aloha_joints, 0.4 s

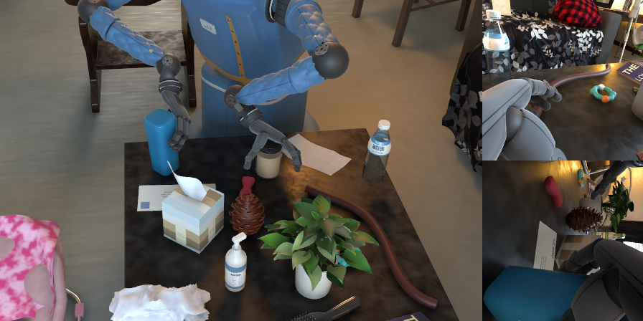R joints 110 7 -109 103 20 -52 27, 622 121 560, 69 -4 -72, 6 100 0, 65, tips 16 7 124, 27 89 127, 6 89 124, -16 90 121. L joints 126 53 -135 127 -128 110 41, 542 438 572, 57 41 -71, 59 -81 0, 96, tips 17 22 117, 30 -115 118, 6 -116 120, -19 -116 116. Torso joints 21. Camera 1670 1132 1692, -63 -44 -64, -60 80 3
[2.208, 0.930, -2.364, 2.212, -2.225, 1.917, 0.718, 1.00, 0.017, 0.022, 0.117, 0.030, -0.115, 0.118, 0.006, -0.116, 0.120, -0.019, -0.116, 0.116, 1.927, 0.114, -1.908, 1.798, 0.347, -0.900, 0.478, 0.68, 0.016, 0.007, 0.124, 0.027, 0.089, 0.127, 0.006, 0.089, 0.124, -0.016, 0.090, 0.121, 0.021]

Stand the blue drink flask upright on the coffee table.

[2.226, 0.950, -2.382, 2.218, -2.259, 1.901, 0.681, 1.00, 0.017, 0.022, 0.116, 0.030, -0.115, 0.118, 0.006, -0.116, 0.120, -0.019, -0.116, 0.116, 1.931, 0.119, -1.904, 1.802, 0.357, -0.899, 0.476, 0.73, 0.016, 0.004, 0.124, 0.027, 0.093, 0.127, 0.006, 0.091, 0.124, -0.017, 0.094, 0.121, 0.021]
